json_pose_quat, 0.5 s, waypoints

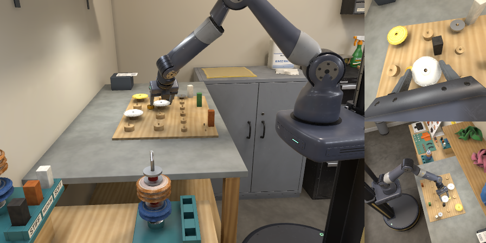R 567 -334 943, 9 -64 -76, -99 -14 0, 73. Base. Camera 653 862 1302, -14 -92 -36, -99 15 -2
{"arm": {"position": [0.567, -0.334, 0.943], "rotation": [0.227, 0.709, -0.616, 0.257], "gripper": 0.073}, "base": [0.000, 0.000, 0.000]}

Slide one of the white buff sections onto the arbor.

{"arm": {"position": [0.570, -0.303, 0.996], "rotation": [0.220, 0.722, -0.600, 0.262], "gripper": 0.063}}
